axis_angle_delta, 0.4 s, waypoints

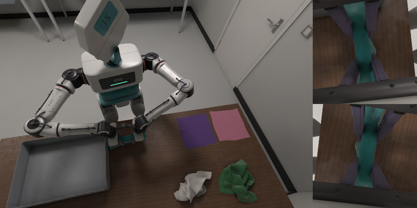R 400 -78 883, 4 24 -97, 99 -16 0, 33. L 411 -7 882, -4 -24 -97, -99 16 0, 33. Base. Camera 745 -37 1888, -46 23 -86, 35 93 6

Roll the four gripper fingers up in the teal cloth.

right position: -3.4 0.6 -3.1; rotation: -0.06 0.07 1.00 0.3; gripper: 2.4
left position: -3.4 0.5 -3.0; rotation: -0.53 0.45 -0.72 0.4; gripper: 2.3
